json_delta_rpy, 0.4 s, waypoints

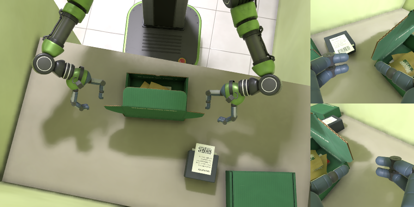R 581 -218 188, 66 51 -55, 64 -77 5, 47, tips 0 -33 129, 12 32 131, -12 32 131. L 582 227 186, 65 -52 -56, -64 -76 -4, 47, tips 0 33 129, 12 -32 131, -12 -32 131. Base. Camera 777 32 1383, -18 -2 -98, -9 100 0

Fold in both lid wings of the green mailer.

{"right": {"position": {"x": 8.3, "y": 43.7, "z": -4.4}, "rotation": {"roll": 0.4, "pitch": 0.7, "yaw": 0.6}, "grip": 0.37, "thumb": {"thumb_x": 0.0, "thumb_y": -0.1, "thumb_z": -0.1}, "index": {"index_x": 0.0, "index_y": 0.1, "index_z": -0.1}, "middle": {"middle_x": 0.0, "middle_y": -0.2, "middle_z": -0.1}}, "left": {"position": {"x": 2.4, "y": -36.3, "z": -3.8}, "rotation": {"roll": -0.5, "pitch": 0.7, "yaw": 0.6}, "thumb": {"thumb_x": 0.0, "thumb_y": 0.2, "thumb_z": 0.1}, "index": {"index_x": 0.0, "index_y": 0.0, "index_z": 0.4}, "middle": {"middle_x": 0.0, "middle_y": -0.1, "middle_z": -0.1}}}
